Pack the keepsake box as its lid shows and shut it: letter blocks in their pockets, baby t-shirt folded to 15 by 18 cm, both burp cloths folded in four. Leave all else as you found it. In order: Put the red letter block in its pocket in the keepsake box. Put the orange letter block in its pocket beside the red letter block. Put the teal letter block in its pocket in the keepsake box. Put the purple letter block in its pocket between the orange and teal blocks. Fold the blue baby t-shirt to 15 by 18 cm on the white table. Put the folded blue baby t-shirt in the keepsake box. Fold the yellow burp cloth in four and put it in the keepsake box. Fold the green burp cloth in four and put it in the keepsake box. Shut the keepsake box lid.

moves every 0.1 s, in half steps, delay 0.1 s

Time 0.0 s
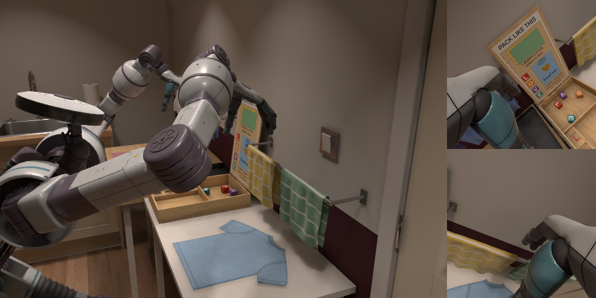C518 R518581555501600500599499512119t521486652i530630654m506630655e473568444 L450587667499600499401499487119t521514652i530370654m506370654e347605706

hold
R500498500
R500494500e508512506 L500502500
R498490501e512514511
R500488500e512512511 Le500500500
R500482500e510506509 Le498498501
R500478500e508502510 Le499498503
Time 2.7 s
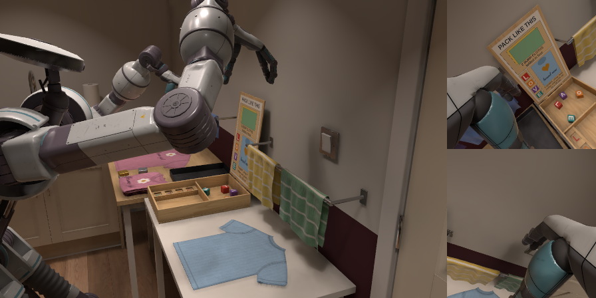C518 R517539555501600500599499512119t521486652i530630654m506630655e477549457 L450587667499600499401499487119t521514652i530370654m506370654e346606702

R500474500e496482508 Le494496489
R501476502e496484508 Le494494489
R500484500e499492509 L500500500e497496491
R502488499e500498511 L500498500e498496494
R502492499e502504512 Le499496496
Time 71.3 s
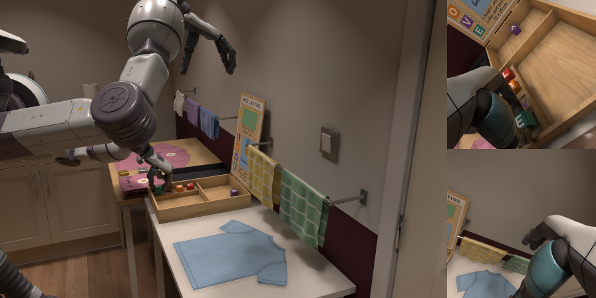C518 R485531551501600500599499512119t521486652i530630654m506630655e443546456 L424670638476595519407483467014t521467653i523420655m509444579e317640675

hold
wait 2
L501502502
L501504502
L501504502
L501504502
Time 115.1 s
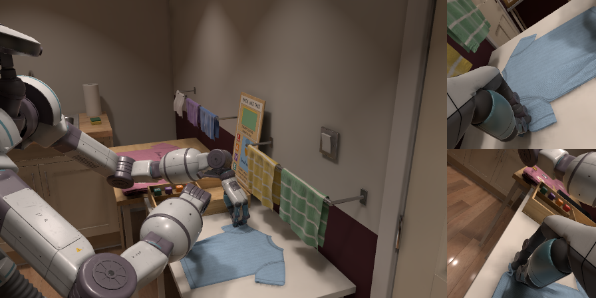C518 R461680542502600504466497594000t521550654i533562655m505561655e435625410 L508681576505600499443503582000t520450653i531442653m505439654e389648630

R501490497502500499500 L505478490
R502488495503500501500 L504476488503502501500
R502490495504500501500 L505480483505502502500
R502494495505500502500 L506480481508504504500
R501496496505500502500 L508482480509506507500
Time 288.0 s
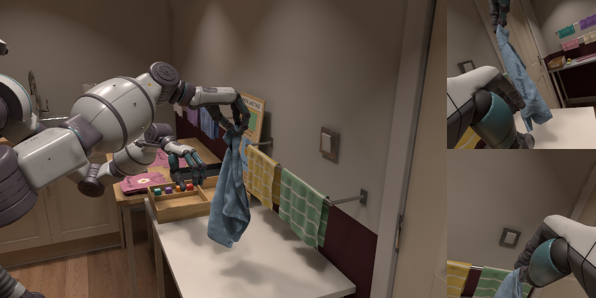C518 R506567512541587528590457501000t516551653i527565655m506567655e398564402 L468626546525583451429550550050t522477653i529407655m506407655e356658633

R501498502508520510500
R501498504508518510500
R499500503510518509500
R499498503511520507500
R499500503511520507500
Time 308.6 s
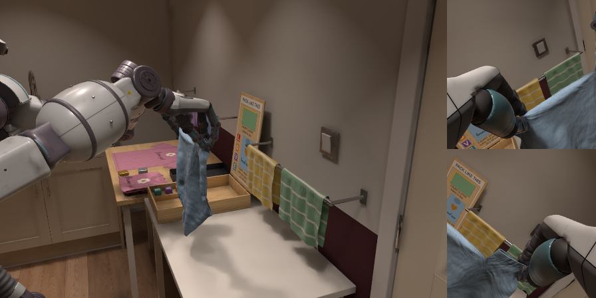C518 R484575506529594519580466550000t516551653i527565655m506567655e385565390 L461584564528595487404526486000t521451654i529433656m506437654e385604657

hold
hold
hold
hold
hold
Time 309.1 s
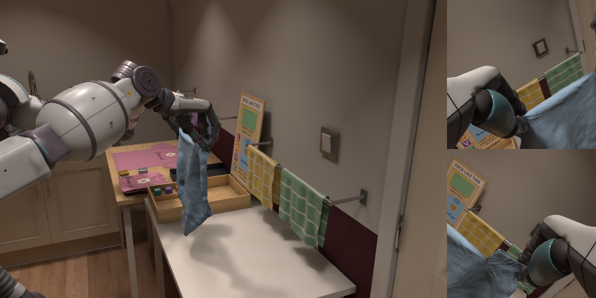C518 R484576506529594519580466549000t516551653i527565655m506567655e385565390 L461584564528595486404526486000t521451654i529433656m506437654e385604657

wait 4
L498500501
R492502496498500501500 L492506496501504502500
R485506493495498504500 L487512492501506504500
R475508490493498505500 L478520486504508505500
R470510487494498506500 L470524481504510505500
R467512484492498507500 L467526480504512505500
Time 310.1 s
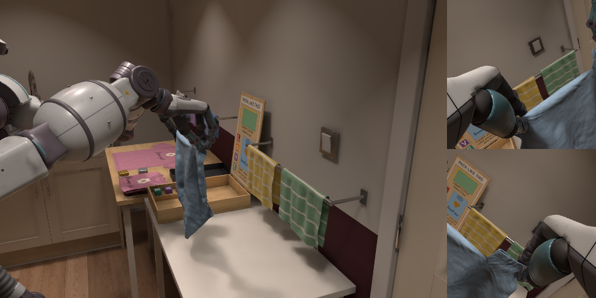C518 R481577505527595516580469551000t516551653i527565655m506567655e384565389 L458587562525596487403524490000t521451654i529433656m506437654e384605657

R467512484492496507500 L467526480505514507500
R468514486492496507500 L470526481505514507500
R468516488493498509500 L470528481505512507500
R470518487493498509500e489490493 L470530481505512507500
R473518488493496509500 L473532482503512508500
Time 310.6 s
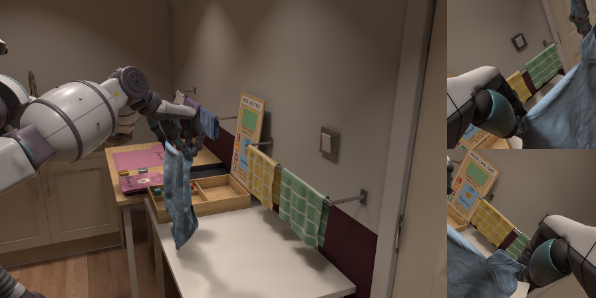C518 R472581500520597510581477554000t516551653i527565655m506567655e380564386 L449594557519598488402519502000t521451654i529433656m506437654e383608657

R471522489494498508500 L474534486500510506500
R473528490494498506500 L475536488500510506500
R475534490496500506500 L477538489500508506500
R478536491498500507500 L480538490498506507500e486516507
R480540492498500507500 L480542492498506507500
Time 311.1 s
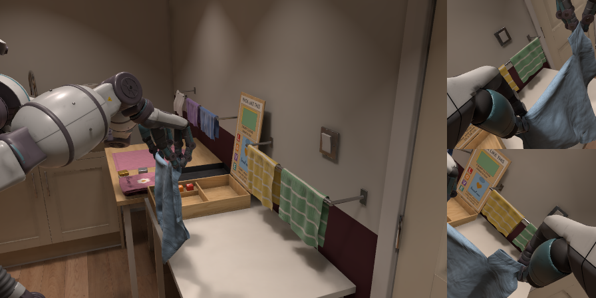C518 R465587497514599505581485557000t516551653i527565655m506567655e377564383 L442603553512599488402514512000t521451654i529433656m506437654e380613657

R485542494498500507500 L483542495498506507500
R490544497498500507500 L490544497498506507500
R497544499498500505500 L496546499499506504500
R505546502500500500500 L503544501500504500500
R513544506501498496500 L505542502501502497500
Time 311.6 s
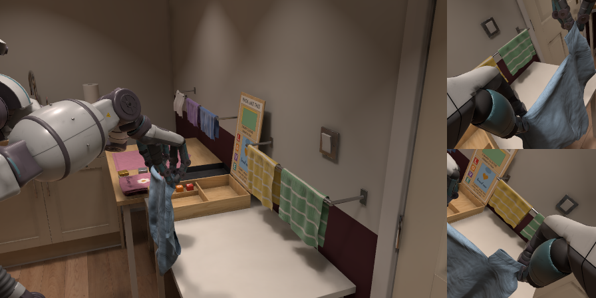C518 R461598496509600504582490557000t516551653i527565655m506567656e375567382 L438613552506599486402509516000t521451654i529433656m506437654e375619659

R522540507502498493500e503510503 L512538504502500495500
R527534510502500493500 L517536507504500492500
R529532511502500495500 L522532509502500493500
R531532510502500495500 L525530510502500493500
R534530512502500493500 L527528510502498493500
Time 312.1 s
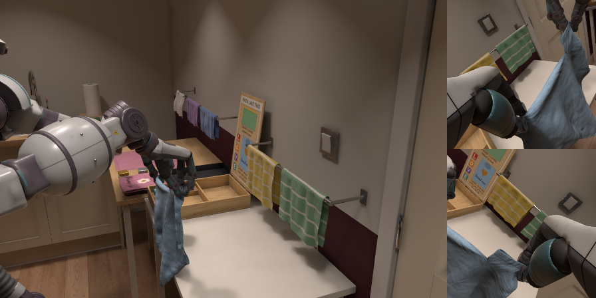C518 R466608498513599505581487557000t516551653i527565655m506567656e376571383 L441624553510599488402512518000t521451654i529433656m506437654e370623661

R534528513504500492500 L527524510502496493500
R536526511504500492500 L527520510502496493500
R536524511502500493500 L527520510501494491500
R536522513502500493500 L527520510499494492500e491506503
R539524514502500493500 L527518512499494492500
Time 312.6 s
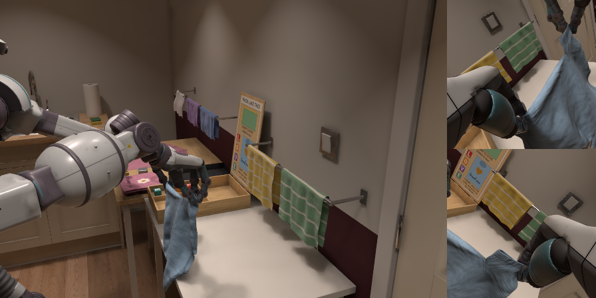C518 R476616501519598507580480557000t516551653i527565655m506567655e380575387 L449631556517598490403518515000t521451654i529433656m506437654e367626662

R539520514504500492500e518510515 L530516513501494491500
R537522515504500492500e518510515 L529518511502494493500
R538520512502500493500e515512514 L529518511500492494500
R538520512502500493500e517516517 L531516510499492492500
R537522515502500493500e517518517 L529518511501494491500
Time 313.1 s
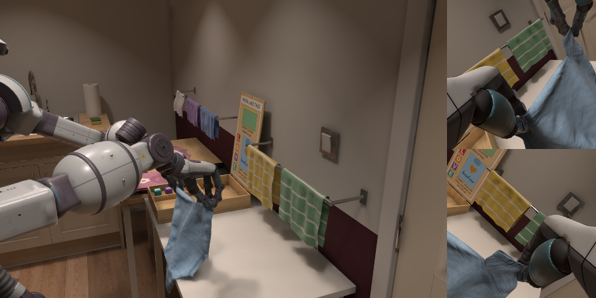C518 R487622505524596510579474556000t516551653i527565655m506567655e385579391 L457635559524597492403524509000t521451654i529433656m506437654e366628661

R537524515502500493500e517518517 L530518513502494493500
R539522514503500490500e517518517 L532516512502494493500
R538522512503500490500 L531518510499494492500
R536526511502500493500 L529520511499494492500
R536522513502500493500 L529518511501492491500
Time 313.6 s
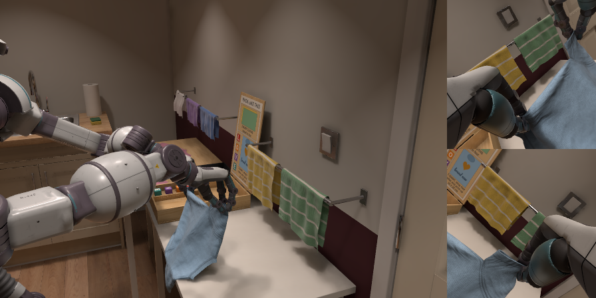C518 R497628509531595512577468556000t516551653i527565655m506567655e390583396 L466640562530595494405530503000t521451654i529433656m506437654e365631660

R536524513504500492500 L530520513501492491500
R536526513503500490500 L529522511499492492500
R536526513503500490500 L529518511499494490500
R534526513504500492500 L529520511500494489500e495510493
R534526513504500492500 L529520511500492489500e497510492
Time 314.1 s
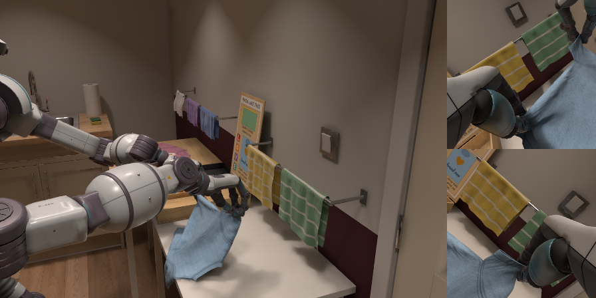C518 R507634512537592514574462555000t516551653i527565655m506567655e394589401 L474645565538593496407537497000t521451654i529433656m506437654e363635658

R536522513501500491500 L531520510499492492500
R531524510502500493500 L527518510499494492500
R526518508502502493500e508516516 L523514511500496494500
R519514506502502495500 L515510507500496494500
R513510506501500496500 L512506504
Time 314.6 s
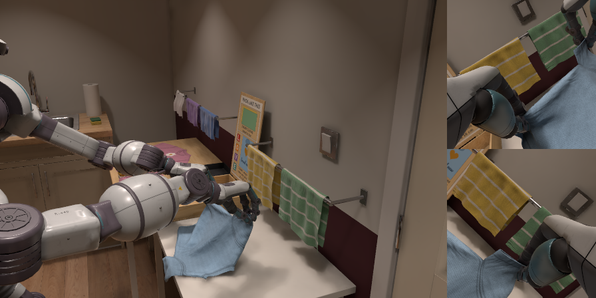C518 R516640515542589516572457554000t516551653i527565655m506567655e397595407 L482650568544590498411544492000t521451654i529433656m506437654e363637655

L504506501
R503502501
L500500500
hold
hold
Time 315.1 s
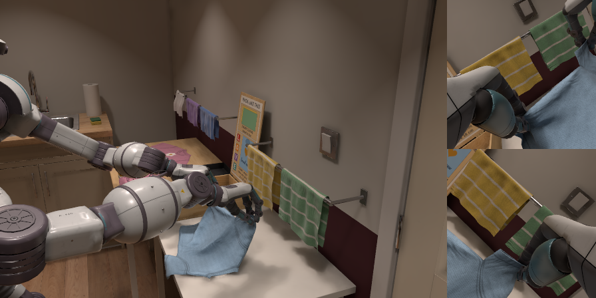C518 R518641516544589516572455554000t516551653i527565655m506567655e398596408 L484651568546589499411545490000t521451654i529433656m506437654e363638655

hold
R500500500502500499500
hold
hold
hold
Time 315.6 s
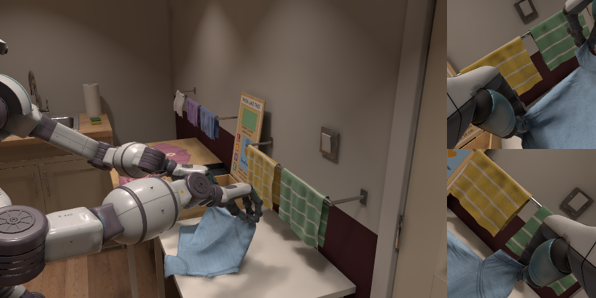C518 R518641517544588517571454553000t516551653i527565655m506567655e398596408 L484651568546589499411545490000t521451654i529433656m506437654e363638655

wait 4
R505500502 L503502501
R510502505499500498500 L505504502501500497500
R516504509501500496500 L510506503
R518504511 L511508502
R521504512501500496500 L512506504
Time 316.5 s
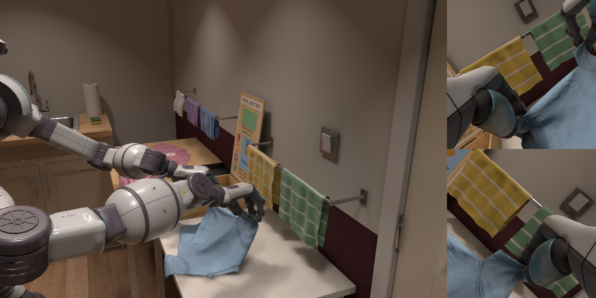C518 R520642518545588517571453553000t516551653i527565655m506567655e399597410 L485652569547588499412546491000t521451654i529433656m506437654e362638654

R522504509502500495500 L512506504499500498500
R521508512502500495500 L511506502
R521506512501500496500 L511508502501500497500
R521504512501500496500 L512508504
R523504511502500495500 L510508505
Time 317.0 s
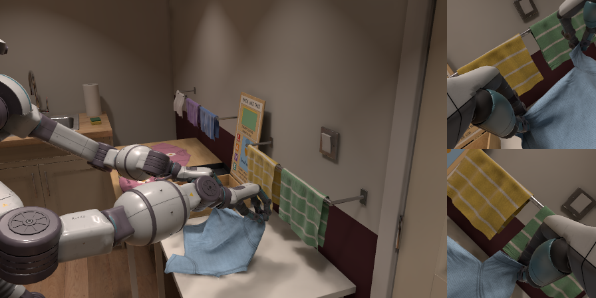C518 R525643521548586518569450553000t516551653i527565655m506567655e401600415 L488653569548588499412547491000t521451654i529433656m506437654e363639653

R521504512502500495500 L512506504499500498500
R520504510501500496500 L512506504
R518504509501500496500 L510506503
R516504509 L508504504501500497500
R513504506501500497500 L507504502
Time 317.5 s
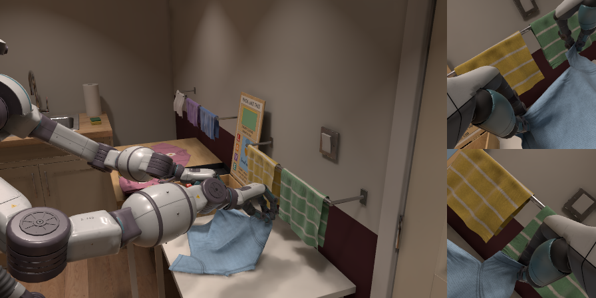C518 R531644524551584519567447552000t516551653i527565655m506567655e403603419 L491655571548588499413548491000t521451654i529433656m506437654e363639653

R508502506501500497500 L504504501e504496501
hold
hold
hold
hold
hold
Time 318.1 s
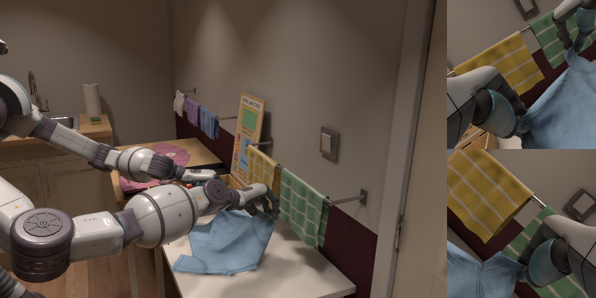C518 R533645525552583520566446552000t516551653i527565655m506567655e404605421 L492656571549587500413549491000t521451654i529433656m506437654e364639653

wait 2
R501502502 L503502503
R499504504501500497500 L507506508
R498506507 L511512513501500497500
R498508507501500496500 L513514514502500495500
R499508509501500496500 L515514514
R499512509501500496500 L515512514501500496500
